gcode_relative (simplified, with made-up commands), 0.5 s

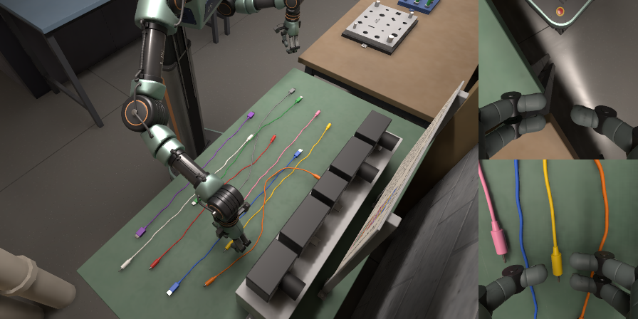R 390 -637 33, 4 -4 -100, 93 -35 5, 20, tips 0 -19 130, 12 18 131, -12 18 131. L 332 279 90, 0 0 -100, -64 77 0, 23, tips 0 21 129, 12 -19 130, -12 -19 130. Base. Camera 541 -941 954, -20 53 -82, 94 33 -2

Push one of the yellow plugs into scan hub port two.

T1 G91 G1 X-1.5 Y-2.6 Z-34.2 A0.2 B0.3 C0.6 S21.0
T2 G91 G1 X0.0 Y0.0 Z0.0 A0.0 B0.0 C0.0 S23.4
